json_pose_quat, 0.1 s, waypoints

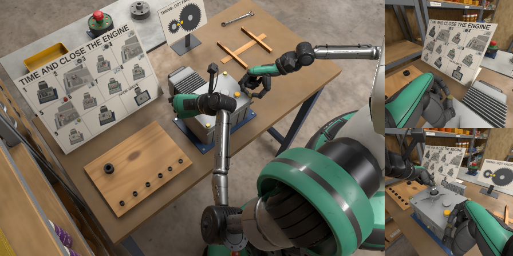R 391 -94 1010, -20 54 -82, 94 34 -1, 2, tips 18 34 106, 19 58 108, 6 44 71, -10 40 63, -21 40 56. L 518 89 1008, 47 -33 -82, -56 -83 0, 1, tips 17 -35 106, 19 -58 109, 6 -44 70, -10 -40 62, -21 -40 56. Base. Camera 5 471 1926, 39 -32 -87, -63 -78 0
{"right": {"position": [0.391, -0.094, 1.010], "rotation": [0.250, -0.549, -0.779, -0.170], "gripper": 0.002, "thumb": [0.018, 0.034, 0.106], "index": [0.019, 0.058, 0.108], "middle": [0.006, 0.044, 0.071], "ring": [-0.010, 0.040, 0.063], "little": [-0.021, 0.040, 0.056]}, "left": {"position": [0.518, 0.089, 1.008], "rotation": [0.090, 0.912, -0.281, 0.285], "gripper": 0.001, "thumb": [0.017, -0.035, 0.106], "index": [0.019, -0.058, 0.109], "middle": [0.006, -0.044, 0.070], "ring": [-0.010, -0.040, 0.062], "little": [-0.021, -0.040, 0.056]}, "base": [0.000, 0.000, 0.000]}

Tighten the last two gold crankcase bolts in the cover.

{"right": {"position": [0.391, -0.093, 1.008], "rotation": [0.212, -0.692, -0.657, -0.213], "gripper": 0.000, "thumb": [0.020, 0.053, 0.095], "index": [0.022, 0.040, 0.096], "middle": [0.006, 0.044, 0.067], "ring": [-0.010, 0.040, 0.059], "little": [-0.021, 0.040, 0.053]}, "left": {"position": [0.519, 0.087, 1.007], "rotation": [0.147, 0.833, -0.466, 0.260], "gripper": 0.000, "thumb": [0.020, -0.052, 0.095], "index": [0.022, -0.039, 0.095], "middle": [0.006, -0.044, 0.065], "ring": [-0.009, -0.040, 0.059], "little": [-0.021, -0.040, 0.053]}, "base": [0.000, 0.000, 0.001]}
